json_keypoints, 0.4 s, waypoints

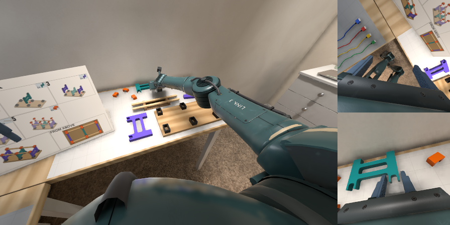R 796 -174 18, 78 1 -62, 1 -100 0, 38. L 319 300 226, 0 0 -100, 71 -71 0, 110. Base. Head -20 44. Camera 107 -27 443, 68 -24 -70, -33 -94 0
{"right": {"points": [702.4, -174.9, 92.5, 796.1, -144.7, 18.0, 796.6, -202.8, 17.8]}, "left": {"points": [319.2, 300.6, 346.5, 365.0, 254.4, 226.5, 273.0, 346.2, 226.4]}, "base": [0.0, 0.0, 0.000], "head": [-0.340, 0.769]}

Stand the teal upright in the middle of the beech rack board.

{"right": {"points": [702.2, -173.6, 92.6, 796.5, -162.9, 18.3, 796.5, -184.8, 18.4]}, "left": {"points": [319.1, 300.6, 346.5, 365.0, 254.4, 226.5, 273.0, 346.2, 226.4]}}
